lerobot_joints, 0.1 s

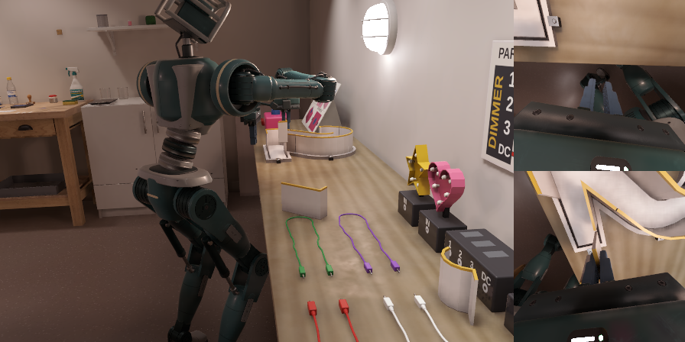R joints 84 24 -82 94 -95 96 24, 461 -67 147, -1 0 -100, 71 -71 -1, 5. L joints 88 1 -93 114 87 -89 57, 258 -69 124, 0 0 -100, -83 -55 0, 16. Torso joints 359. Base. Camera -937 -1223 494, 69 66 -28, 68 -73 -5
{"right_j1.pos": 83.6, "right_j2.pos": 24.4, "right_j3.pos": -81.6, "right_j4.pos": 94.4, "right_j5.pos": -94.9, "right_j6.pos": 96.3, "right_j7.pos": 24.2, "right_grip.pos": 4, "left_j1.pos": 87.8, "left_j2.pos": 0.8, "left_j3.pos": -92.6, "left_j4.pos": 114.4, "left_j5.pos": 86.8, "left_j6.pos": -88.6, "left_j7.pos": 57.3, "left_grip.pos": 14, "t1.pos": 358.7, "forward.pos": 0.0, "left.pos": 0.0, "turn_left.pos": 0.0}

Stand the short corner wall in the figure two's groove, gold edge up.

{"right_j1.pos": 80.2, "right_j2.pos": 24.1, "right_j3.pos": -83.9, "right_j4.pos": 93.5, "right_j5.pos": -98.4, "right_j6.pos": 92.7, "right_j7.pos": 23.6, "right_grip.pos": 6, "left_j1.pos": 87.8, "left_j2.pos": 0.8, "left_j3.pos": -92.6, "left_j4.pos": 114.5, "left_j5.pos": 86.8, "left_j6.pos": -88.6, "left_j7.pos": 57.3, "left_grip.pos": 14, "t1.pos": 358.7, "forward.pos": -0.1, "left.pos": -0.1, "turn_left.pos": 0.0}
